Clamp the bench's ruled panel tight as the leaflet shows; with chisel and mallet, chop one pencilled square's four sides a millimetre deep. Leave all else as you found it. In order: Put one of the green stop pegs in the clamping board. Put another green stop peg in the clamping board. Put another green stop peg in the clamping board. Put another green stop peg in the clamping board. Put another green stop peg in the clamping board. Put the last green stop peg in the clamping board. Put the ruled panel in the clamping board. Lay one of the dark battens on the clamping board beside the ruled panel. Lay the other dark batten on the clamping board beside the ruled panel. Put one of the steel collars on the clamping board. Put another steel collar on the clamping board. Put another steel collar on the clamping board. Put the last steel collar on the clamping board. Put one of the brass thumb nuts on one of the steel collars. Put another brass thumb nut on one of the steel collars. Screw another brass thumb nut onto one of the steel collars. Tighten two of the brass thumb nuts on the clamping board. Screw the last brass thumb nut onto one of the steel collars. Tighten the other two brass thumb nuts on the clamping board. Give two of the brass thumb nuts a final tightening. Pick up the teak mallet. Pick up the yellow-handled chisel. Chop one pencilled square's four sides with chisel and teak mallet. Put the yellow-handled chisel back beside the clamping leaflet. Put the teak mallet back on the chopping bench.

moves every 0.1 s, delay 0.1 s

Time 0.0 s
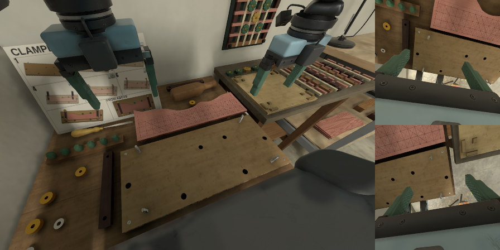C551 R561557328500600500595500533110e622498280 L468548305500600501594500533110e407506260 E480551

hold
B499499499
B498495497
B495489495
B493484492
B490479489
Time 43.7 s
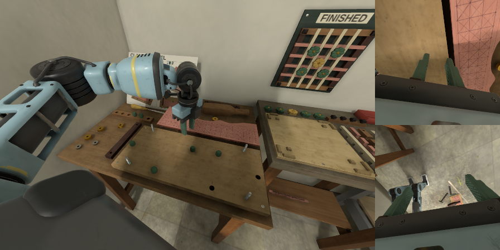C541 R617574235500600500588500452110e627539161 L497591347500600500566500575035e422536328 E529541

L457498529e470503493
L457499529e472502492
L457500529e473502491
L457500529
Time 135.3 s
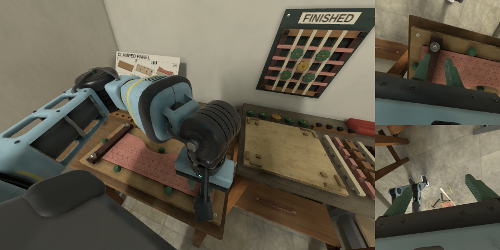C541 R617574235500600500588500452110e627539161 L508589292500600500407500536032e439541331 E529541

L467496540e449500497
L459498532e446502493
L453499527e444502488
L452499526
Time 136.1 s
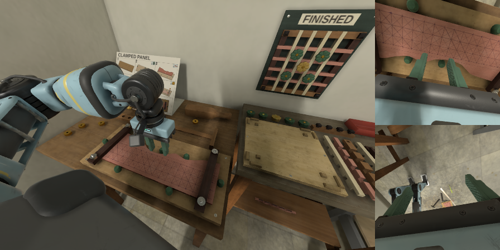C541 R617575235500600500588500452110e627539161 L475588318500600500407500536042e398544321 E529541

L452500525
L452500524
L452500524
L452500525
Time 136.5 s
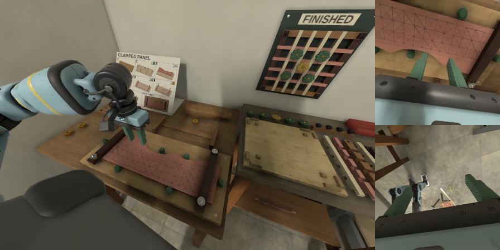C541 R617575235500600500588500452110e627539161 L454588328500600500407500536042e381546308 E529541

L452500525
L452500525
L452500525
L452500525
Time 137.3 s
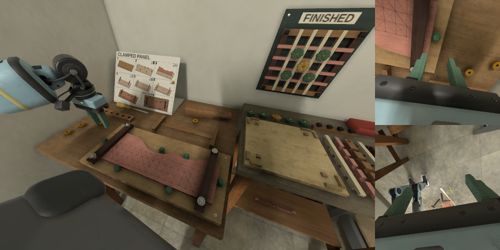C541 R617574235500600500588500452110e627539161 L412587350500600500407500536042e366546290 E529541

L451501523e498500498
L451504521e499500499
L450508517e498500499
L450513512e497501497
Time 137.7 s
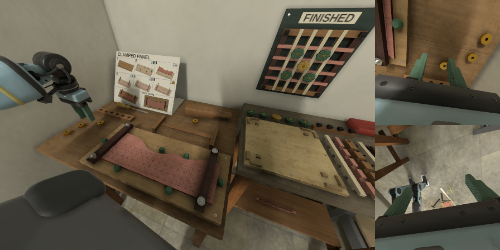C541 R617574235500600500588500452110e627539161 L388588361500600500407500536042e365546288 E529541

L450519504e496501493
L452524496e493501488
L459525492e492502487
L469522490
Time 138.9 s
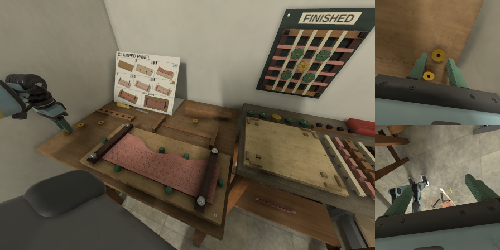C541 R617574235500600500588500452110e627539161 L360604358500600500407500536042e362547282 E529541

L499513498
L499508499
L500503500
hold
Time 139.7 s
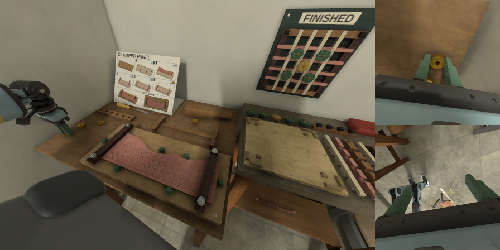C541 R617574235500600500588500452110e627539161 L360609358500600500406500535029e361547281 E529541

hold
hold
L503486502
L507471505
L519466513
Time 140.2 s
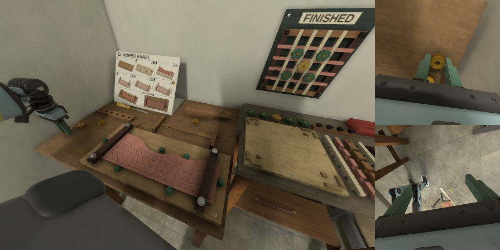C541 R617574235500600500588500452110e628539161 L360605358500600500406500535029e362547281 E529541

L531468520
L539470522
L541472518
L545477508
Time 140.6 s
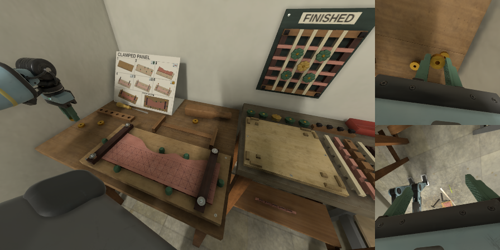C542 R617574235500600500588500452110e627539161 L374591366500600500406500535029e365546288 E529541

L548483497
L549490486
L548496479
L547499475
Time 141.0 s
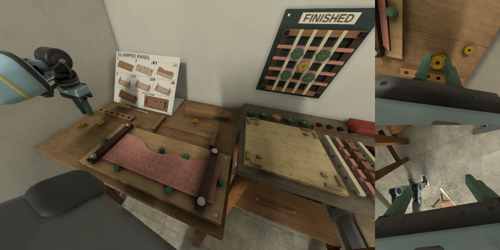C541 R617574235500600500588500452110e627539161 L394584363499600500406499535029e368546293 E529541

L547500474
L547501474
L548501474
L547500474
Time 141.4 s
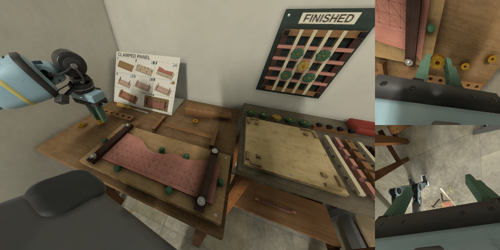C541 R617574235500600500588500452110e627539161 L415584352499600500406499535029e368545292 E529541

L547500474
L547500474
Re499500500 L547500474e514497519
L547500474e517496522
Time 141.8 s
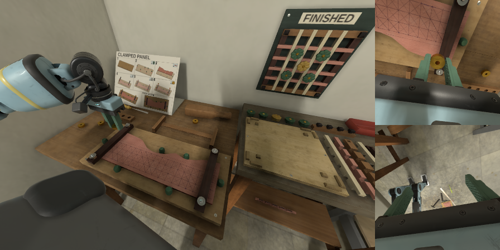C541 R617574235500600500588500452110e628539161 L438585339499600500406499535029e373546300 E529541

L547500474e522495525
L547501474
L547499474
L547500474
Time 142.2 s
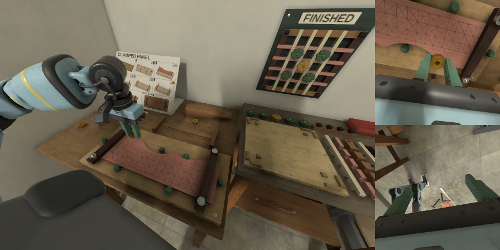C541 R617574235500600500588500452110e628539161 L458585328500600500406499535029e384544311 E529541

L547500474
L547500475e541493526
L547500475
L547500474
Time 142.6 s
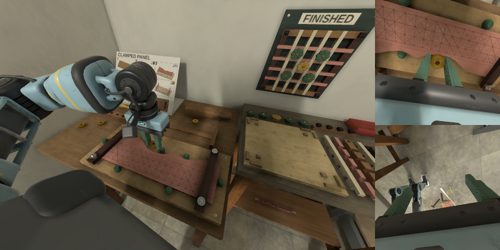C541 R617575235500600500588500452110e628540161 L476585318500600500406500535029e398544320 E529541

L546501473
L544501471e552495515
L541502468e551495511
L536504463e551497507
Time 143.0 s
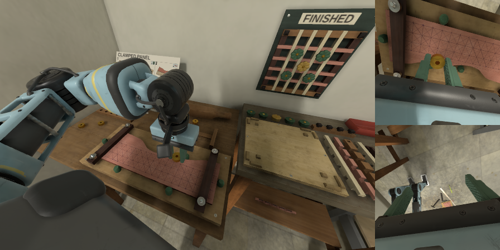C542 R617574235500600500588500452110e627539161 L497585304499600500406500535029e426540329 E529541

L530506458e549496503
L521510453
L513510452
L506510457500500500500
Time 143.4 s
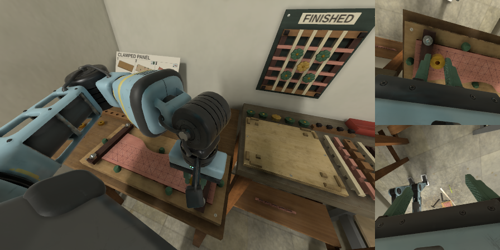C541 R617574235500600500588500452110e627539161 L507589284500600500406500535029e445540330 E529541

L502507467
L500504482
hold
L500500500
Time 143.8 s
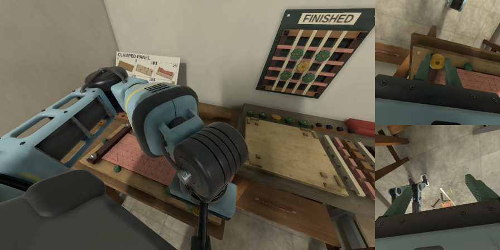C541 R617574235500600500588500452110e627539161 L508591275500600500406500535029e453540329 E529541

hold
L501500501
L503501507
L505502513
L506502515
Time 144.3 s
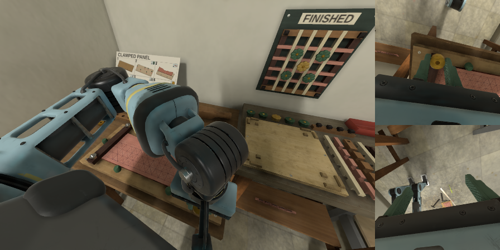C541 R617574235500600500588500452110e627540161 L509592277500600500406500535029e452541329 E529541

L506501513
L503502508500501499500
L501503503
L500503500
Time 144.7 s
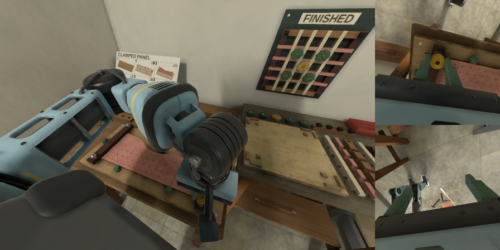C541 R617574235500600500588500452110e627539161 L511592282500600500407500536029e450542330 E529541

L500503499
L500504499
L500504500
L500505500
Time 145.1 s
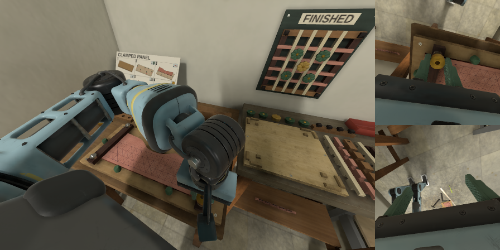C541 R617574235500600500588500452110e628540161 L511593282501600500407501536029e450543330 E529541

hold
hold
L500498499
L499493497
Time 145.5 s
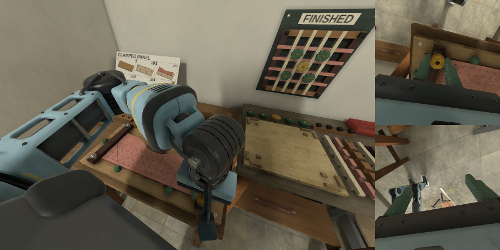C541 R617574235500600500588500452110e628539161 L511593282501600500407500536029e450543330 E529541

L497492493
L495496488
L494499486
L494500487
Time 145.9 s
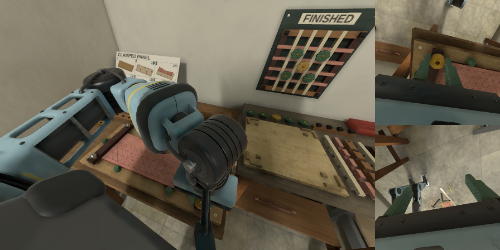C541 R617574235500600500588500452110e628539161 L509591277501600500407501536029e452541329 E529541

L496500492
hold
hold
hold
L503501506
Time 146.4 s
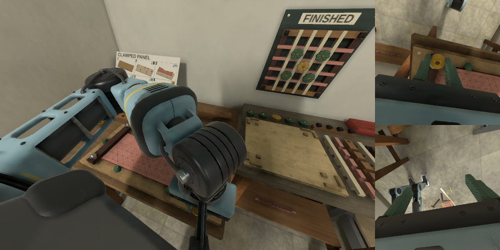C541 R617574235500600500588500452110e627539161 L508591275501600500407501536029e453541329 E529541

L506502513500499501500e497498500
L506503515
L506502513
L504502508
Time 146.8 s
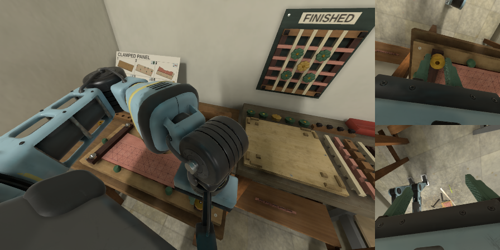C541 R617574235500600500588500452110e627539161 L510592279499600500406500535029e451541329 E529541

L501503503
L500503500
L500504500
L500504500
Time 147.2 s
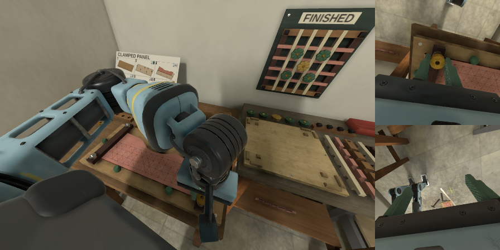C541 R617574235500600500588500452110e627539161 L511593281500600500406500535029e451542330 E529541

L500503500
hold
L500501500
hold
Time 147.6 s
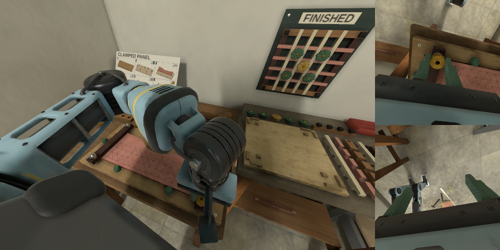C541 R617574235500600500588500452110e628539161 L511594281500600500406500535029e451542330 E529541

hold
L500500501500500500510
hold
hold
hold
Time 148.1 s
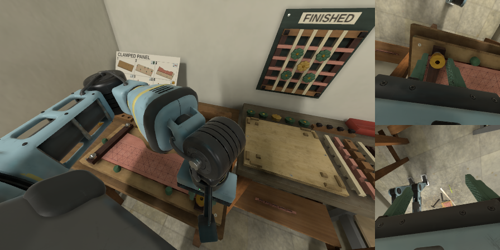C541 R617574235500600500588500452110e627539161 L511594282500600500406500535039e450542330 E529541

L500492501
L501479504
L501474517501500500504
L501479536
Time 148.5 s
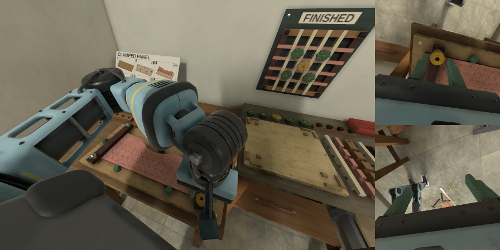C541 R617574235500600500588500452110e627539161 L511590282500600500406500535039e450540330 E529541

L500488550
L500495555
L500499555
L501500555500500500500e485501500
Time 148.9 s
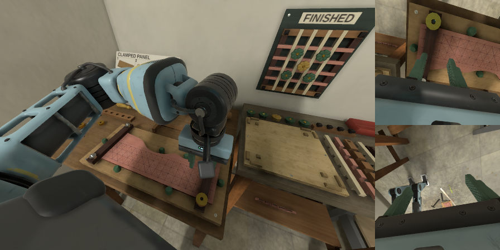C541 R617574235500600500588500452110e628539161 L511584304500600500406500535043e438540330 E529541

L501500555
L501500555
L500501555
L500501555
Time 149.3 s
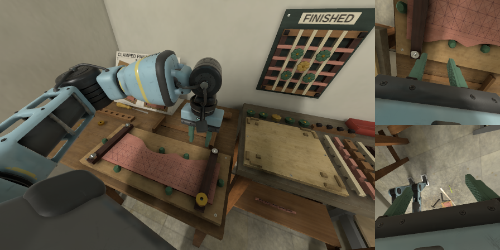C541 R617574235500600500588500452110e628539161 L511584328499600500407500535043e435541330 E529541

L501501555
L501502555
L501507554
L501514552
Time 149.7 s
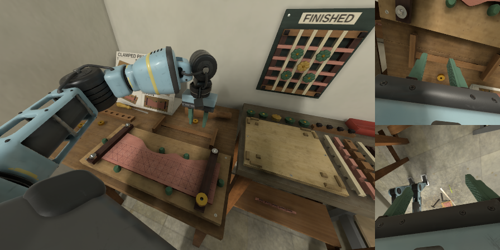C541 R617574235500600500588500452110e627539161 L511584349499600499406500535043e437541331 E529541

L501522549
L502530545
L502533537
L502531527
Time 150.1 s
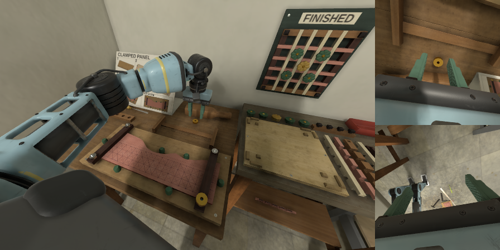C541 R617574235500600500588500452110e627539161 L511595372499600499406500535043e449547330 E529541

L502522516
L501511506
hold
L500500500
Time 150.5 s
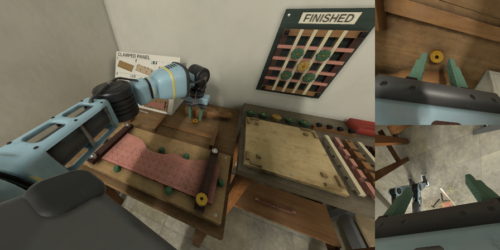C541 R617574235500600500588500452110e627539161 L511602378499600500407500535043e452549329 E529541

hold
hold
L502506500
L502512500
L501515500
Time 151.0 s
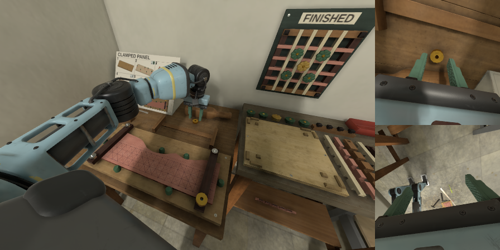C541 R617574235500600500588500452110e627539161 L512603378500600500406500535043e452550330 E529541

L501513500
L500508499
hold
hold
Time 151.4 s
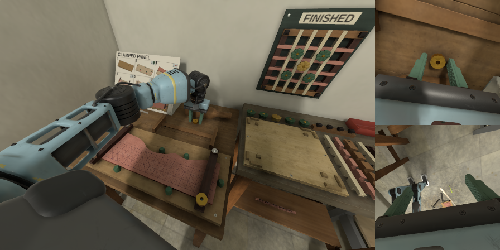C541 R617574235500600500588500452110e627539161 L512608378499600500406499535043e452552329 E529541

L500500500500500499460
L500500500500500499460
L500500500500500500460
L500499500500500500471
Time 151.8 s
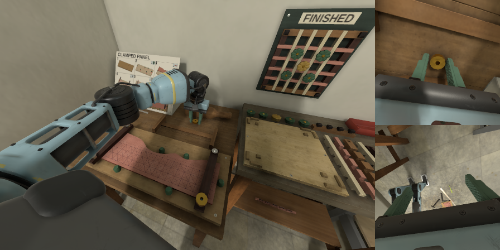C541 R617574235500600500588500452110e628539161 L512608378500600500406500535029e452552329 E529541

hold
hold
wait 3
L501484498
L502468495
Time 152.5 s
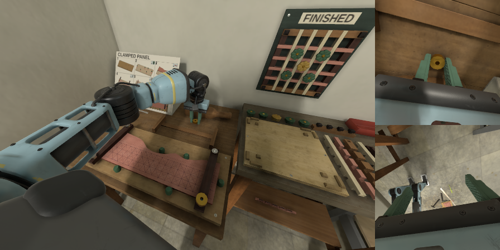C541 R617574235500600500588500452110e627539161 L512608378500600500406500535029e452552329 E529541

L504457485
L505457473e489477502
L508466461
L510479452
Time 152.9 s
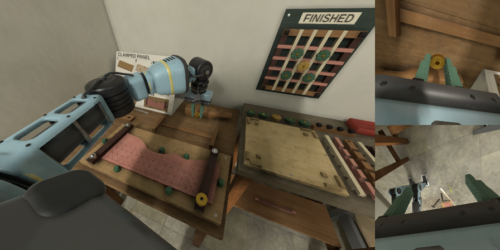C541 R617574235500600500588500452110e627539161 L513592372500600501406500535029e448544330 E529541

L511491447
L512497445
L512500444
L512501444
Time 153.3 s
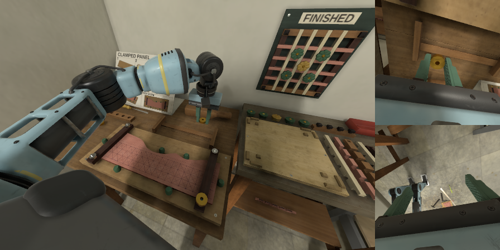C541 R617574235500600500588500452110e628539161 L519586347500600501407500535029e444542330 E529541

L512504445
L512507446
L510510455
L507511466e510502499
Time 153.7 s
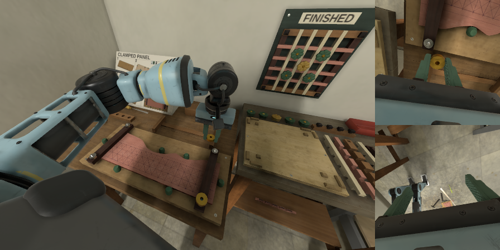C541 R617574235500600500588500452110e627539161 L523588324500600501407500536029e448543330 E529541

L504508481
hold
hold
hold
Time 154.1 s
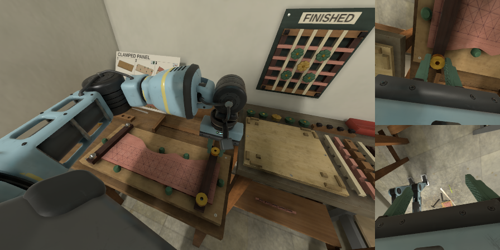C541 R617574235500600500588500452110e627539161 L525591317500600500406500535029e449543330 E529541

hold
L502501506
L504502512
L504502515
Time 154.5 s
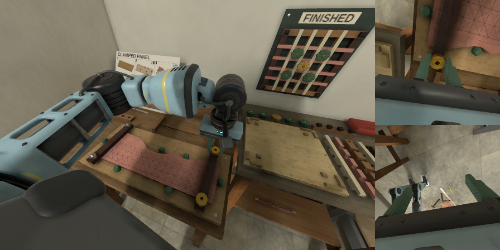C541 R617574235500600500588500452110e627539161 L525591318500600500406500535029e449543330 E529541

L503502513
L502502507
L501503502
L500503500
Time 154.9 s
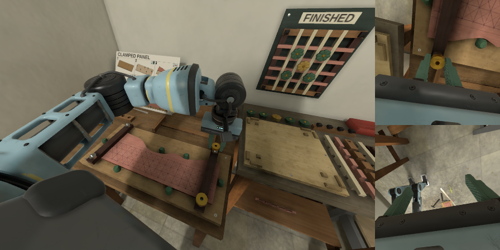C541 R617574235500600500588500452110e628539161 L527592323500600500406500535029e450544330 E529541

L500504500
L500504500
L500503500
hold
